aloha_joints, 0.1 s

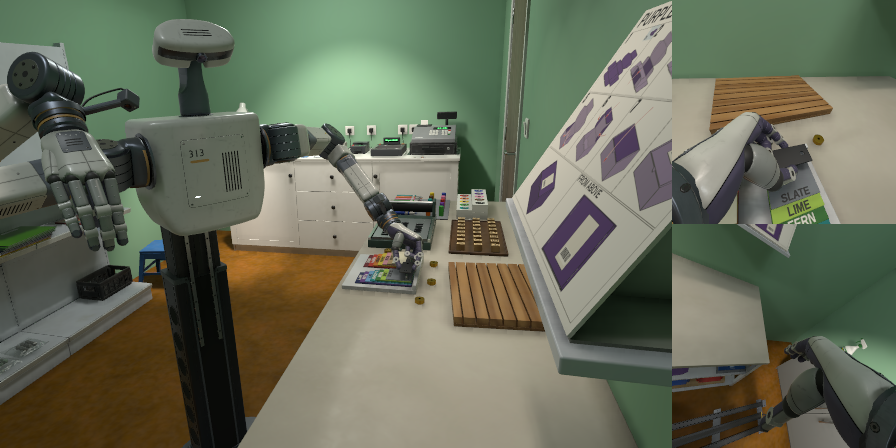R joints 74 73 -38 124 -101 98 -136, 456 -326 383, 0 0 -100, 100 0 0, 96, tips 15 -12 123, 21 106 124, 4 106 125, -13 107 122, -28 104 102. L joints 98 122 -139 120 29 -2 90, 336 443 61, 40 -55 -73, -82 -58 -1, 16, tips 15 -24 124, 15 -66 126, 6 -45 63, -10 -42 56, -22 -41 51. Torso joints 774. Base. Camera 1125 -457 559, -74 60 -29, 64 76 -5
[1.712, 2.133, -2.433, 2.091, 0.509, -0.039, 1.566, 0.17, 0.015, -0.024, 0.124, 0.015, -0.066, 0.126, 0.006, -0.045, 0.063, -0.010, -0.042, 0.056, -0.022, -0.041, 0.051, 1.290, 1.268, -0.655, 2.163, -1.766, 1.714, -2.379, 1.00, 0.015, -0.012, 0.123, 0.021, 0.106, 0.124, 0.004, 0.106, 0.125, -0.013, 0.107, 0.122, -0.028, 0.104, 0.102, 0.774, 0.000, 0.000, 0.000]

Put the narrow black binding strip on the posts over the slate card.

[1.741, 2.138, -2.460, 2.076, 0.502, -0.025, 1.560, 0.01, 0.016, -0.036, 0.121, 0.017, -0.054, 0.122, 0.006, -0.045, 0.063, -0.011, -0.042, 0.056, -0.021, -0.041, 0.051, 1.291, 1.267, -0.655, 2.163, -1.766, 1.715, -2.379, 1.00, 0.015, -0.012, 0.123, 0.021, 0.106, 0.124, 0.004, 0.106, 0.125, -0.013, 0.107, 0.122, -0.028, 0.104, 0.102, 0.774, 0.000, 0.000, 0.000]
